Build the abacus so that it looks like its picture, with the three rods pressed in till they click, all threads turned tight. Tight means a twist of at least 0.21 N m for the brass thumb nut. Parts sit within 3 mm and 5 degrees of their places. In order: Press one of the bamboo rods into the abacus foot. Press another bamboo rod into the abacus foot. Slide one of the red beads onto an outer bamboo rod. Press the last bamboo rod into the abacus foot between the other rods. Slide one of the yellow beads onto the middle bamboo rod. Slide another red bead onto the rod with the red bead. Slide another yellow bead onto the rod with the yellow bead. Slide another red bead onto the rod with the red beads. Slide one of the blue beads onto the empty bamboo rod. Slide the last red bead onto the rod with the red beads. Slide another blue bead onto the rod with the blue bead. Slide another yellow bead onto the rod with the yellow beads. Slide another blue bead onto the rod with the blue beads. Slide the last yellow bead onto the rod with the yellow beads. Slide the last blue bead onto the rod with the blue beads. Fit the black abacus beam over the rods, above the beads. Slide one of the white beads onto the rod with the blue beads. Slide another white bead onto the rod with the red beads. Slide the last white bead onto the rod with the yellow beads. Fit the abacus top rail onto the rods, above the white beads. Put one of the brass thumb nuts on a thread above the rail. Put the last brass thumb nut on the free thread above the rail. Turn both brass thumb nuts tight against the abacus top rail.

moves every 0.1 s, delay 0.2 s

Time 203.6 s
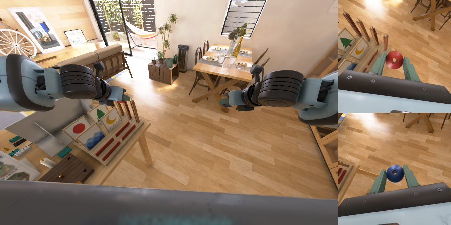C544 R565577348494574567600500510042e634536272 L452577353512574566598500482042e375528284 E503545

B568468501
B566468501
B565469501
B564469501
B562470501
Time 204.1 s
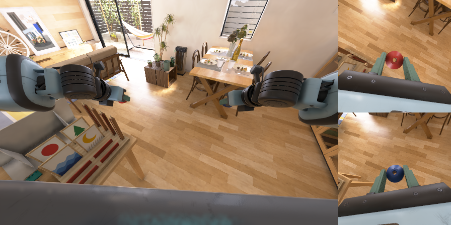C544 R565577348493574567600500510042e634536272 L452577353512575566598500482042e375528283 E503545

B561471502
B559472502
B557473501
B555474500
B552476501
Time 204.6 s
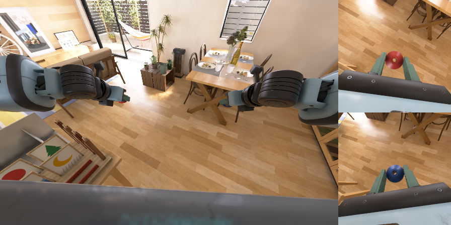C544 R565577348493574567600500510042e634536272 L452577353512575566598500482042e375528283 E503545

B549477501
B546478501
B543479501
B539481501
B536483500
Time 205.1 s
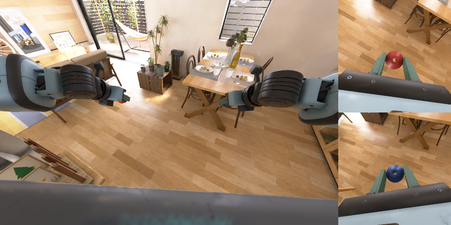C544 R565577348493574567600500510042e635536272 L452577353512575566598500482042e375528283 E503545

B533485500
B529486501
B525488501
B521490500
B517492500
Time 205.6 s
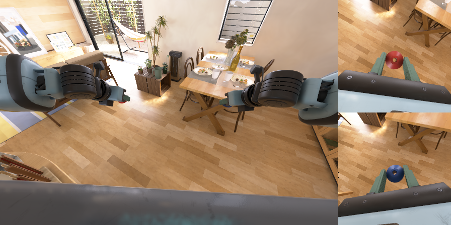C544 R565577348493574567600500510042e635536272 L452577353512575566598500482042e375528283 E503545

B513494500
B509496500
B505498500
B502499501
B505499505
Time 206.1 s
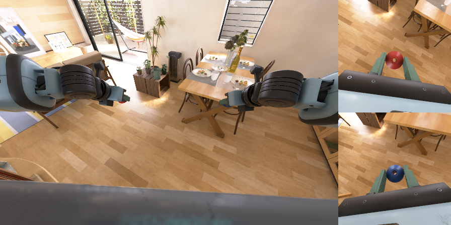C544 R565577348493574567600500510042e634536272 L452577353512575566598500482042e375528283 E503545

B510498510
B517498516
B523497521
B529496526
B535495532
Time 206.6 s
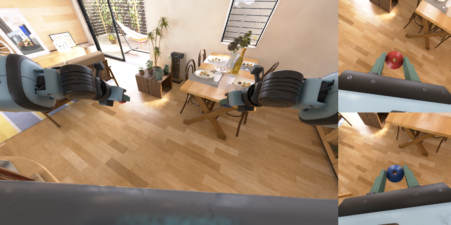C544 R565577348494574567600500510042e634536273 L452577353512574566598500482042e375528284 E503545

L500500501 B540495537
B544495541
B549495545
B554495549
B558494554
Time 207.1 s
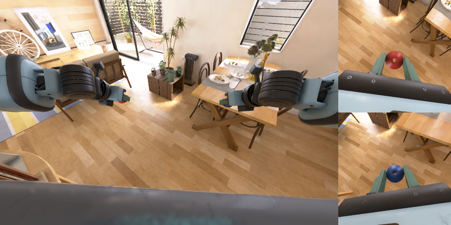C544 R565577348493574567600500510042e634536273 L451577353512574566598500482042e375528284 E503545

B561494557
B564494560
B567494562
B570493565
B571493566
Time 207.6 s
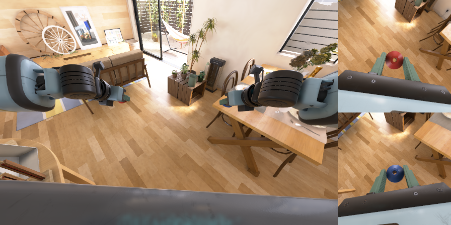C544 R565577348493574567600500510042e634536272 L451577353512574566598500482042e375528283 E503545

B573493567
B573494568
B574494569
B574494568
B573493568
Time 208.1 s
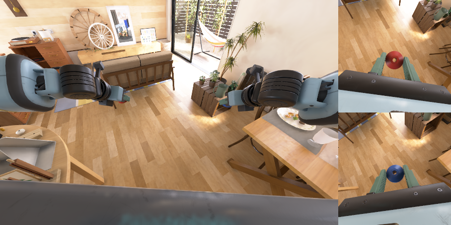C544 R565577348493574567600500510042e634536272 L451577353512574566598500482042e375528283 E503545

B572493567
B570494565
B568494563
B566494561
B563494558
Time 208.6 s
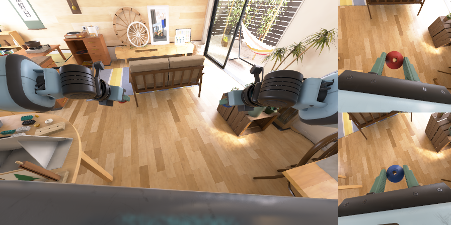C544 R565577348493574567600500510042e634536272 L451577353512574566598500482042e375528283 E503545

B559494555
B555494552
B551494547
B547494543
B542495539
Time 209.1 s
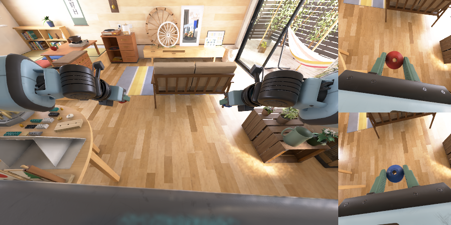C544 R565577348493574567600500510042e634536272 L451577353512575566598500482042e375528283 E503545

B537496534
B531496529
B526497524
B520497519
B514498513
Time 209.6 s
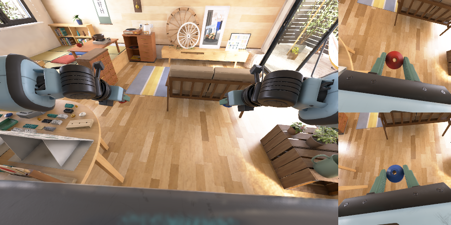C544 R565577348494574567600500510042e634536272 L452577353512575565598500482042e375528283 E503545

B508499508
hold
B503499502
B507497505
B512495509
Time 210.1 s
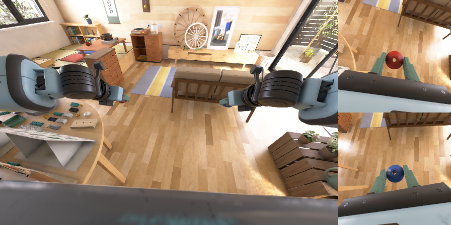C544 R565577348493574567600500510042e634536272 L452577353512575565598500482042e375528283 E503545

B517494512
B522492515
B526491518
B530490521
B533489524
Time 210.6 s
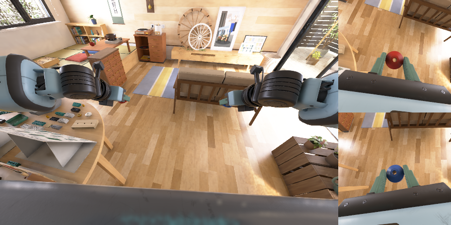C544 R565577348494574567600500510042e635536272 L452577353512574566598500482042e375528284 E503545

B537487527
B541486529
B545485532
B548484534
B552483537
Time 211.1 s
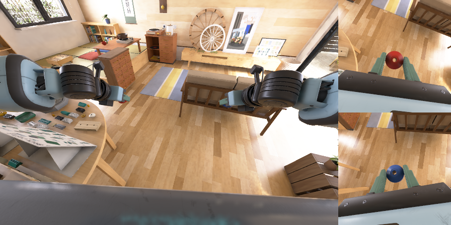C544 R565577348494574567600500510042e635536273 L452577353512574566598500482042e375528284 E503545

B555482539
B558481541
B560480543
B562480544
B564479546
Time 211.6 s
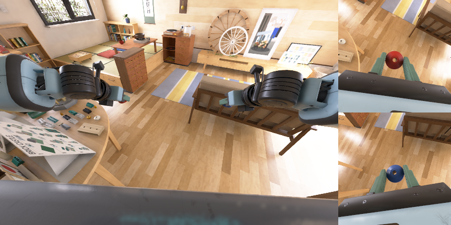C544 R565577348494574567600500510042e634536272 L452577353512574566598500482042e375528284 E503545

B566479547
B568478548
B570478549
B571478550
B571477551
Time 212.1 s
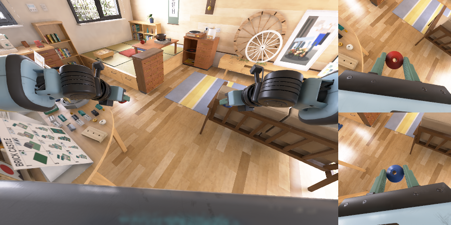C544 R565577348494574567600500510042e634536272 L452577353512574566598500482042e375528284 E503545

B572477552
B572477551
B573477551
B572477551
B572477551
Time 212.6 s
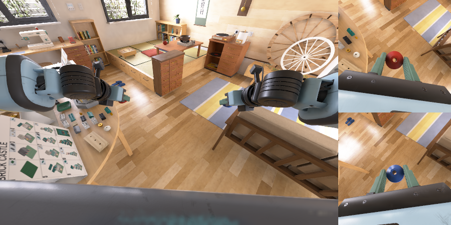C544 R565577348493574567600500510042e634536272 L451577353512574566598500482042e375528284 E503545

B570478550
B569478548
B568478548
B566479547
B563480545
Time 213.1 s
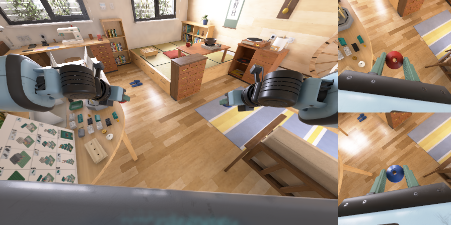C544 R565577348493574567600500510042e634536272 L451577353512574566598500482042e375528283 E503545

B561480544
B559481542
B557481540
B553482538
B550483536
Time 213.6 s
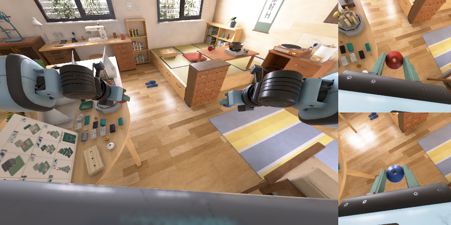C544 R565577348494574567600500510042e634536272 L452577353512574566598500482042e375528283 E503545

B546485533
B543486530
B540487528
B536488526
B531489523
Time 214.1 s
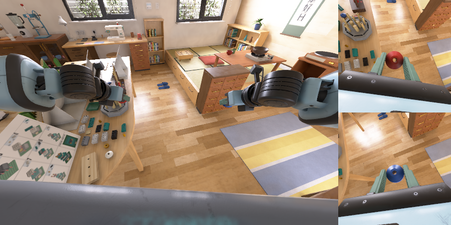C544 R565577348494574567600500510042e634536272 L452577353512574566598500482042e375528283 E503545

B527490519
B523492516
B519493513
B514495511
B510496507
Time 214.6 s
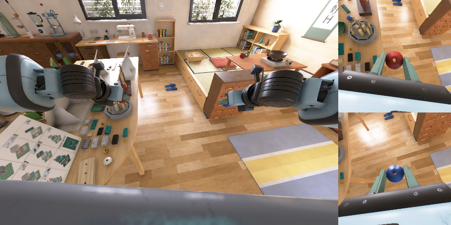C544 R565577348493574567600500510042e634536272 L452577353512575566598500482042e375528283 E503545

B505498504
B503499502
B506496502
B513492505
B520487508
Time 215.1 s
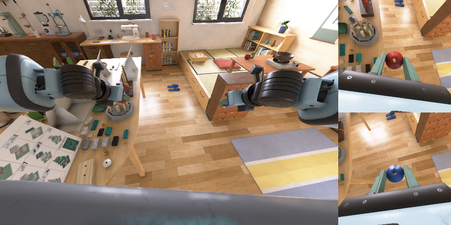C544 R565577348493574567600500510042e634536272 L452577353512575566598500482042e375528283 E503545

B528483510
B534478512
B540475515
B545472517
B549470519
